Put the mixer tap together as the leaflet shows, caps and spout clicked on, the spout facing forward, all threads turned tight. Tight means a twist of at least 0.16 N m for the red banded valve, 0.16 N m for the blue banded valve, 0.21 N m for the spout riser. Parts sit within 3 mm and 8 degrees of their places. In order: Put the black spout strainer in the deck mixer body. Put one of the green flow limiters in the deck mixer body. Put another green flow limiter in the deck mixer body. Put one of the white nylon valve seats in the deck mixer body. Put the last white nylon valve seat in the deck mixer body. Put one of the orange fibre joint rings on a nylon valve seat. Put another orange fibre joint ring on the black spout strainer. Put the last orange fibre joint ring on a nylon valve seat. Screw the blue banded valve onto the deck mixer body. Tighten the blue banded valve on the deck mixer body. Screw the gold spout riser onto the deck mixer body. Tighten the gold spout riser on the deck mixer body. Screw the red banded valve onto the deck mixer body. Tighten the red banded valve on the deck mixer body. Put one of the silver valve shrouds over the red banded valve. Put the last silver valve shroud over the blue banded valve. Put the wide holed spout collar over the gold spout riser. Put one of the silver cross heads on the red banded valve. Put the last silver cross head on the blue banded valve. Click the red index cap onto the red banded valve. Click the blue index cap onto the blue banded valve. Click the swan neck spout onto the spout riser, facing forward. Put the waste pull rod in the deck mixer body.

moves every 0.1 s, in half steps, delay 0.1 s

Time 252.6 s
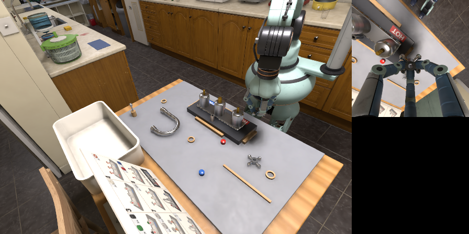C542 R553613380501600504578502437013t500482646i516510646m495503645e586493433

R443476533502490500500
R456494525502494500500
R470510517502496500500
R486510508
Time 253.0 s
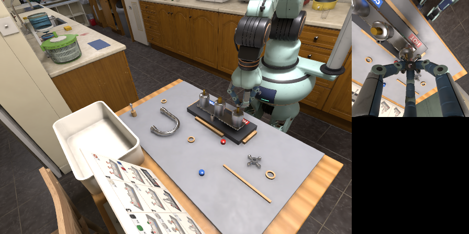C542 R543612386502600505581502442013t500482646i516510646m495503645e583493436

Rt500508496i491492495m505497497
hold
hold
R498502500502500502500
